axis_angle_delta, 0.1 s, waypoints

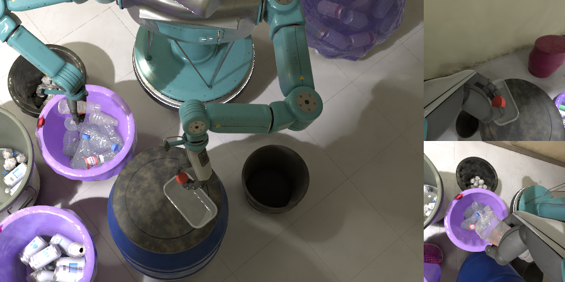R 437 -317 533, 62 7 -78, -78 6 -62, 2, tips 16 32 121, 21 56 122, 5 41 120. L 653 38 779, 13 -44 -89, -57 -77 29, 23, tips 15 -26 124, 24 -64 125, 6 -64 125. Camera 1076 81 2366, -32 1 -95, -11 99 5

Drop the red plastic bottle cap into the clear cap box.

right position: -1.1 -0.8 -2.7; rotation: -0.55 0.84 0.01 1.9; gripper: 0.0; thumb: 0.1 1.0 -0.2; index: 0.0 -0.6 -0.2; middle: 0.0 -0.4 -0.2
left position: 0.6 -0.1 -0.6; rotation: 0.89 -0.40 -0.22 3.6; gripper: 0.8; thumb: 0.0 -0.8 -0.2; index: 0.0 0.3 -0.1; middle: 0.0 0.7 -0.3
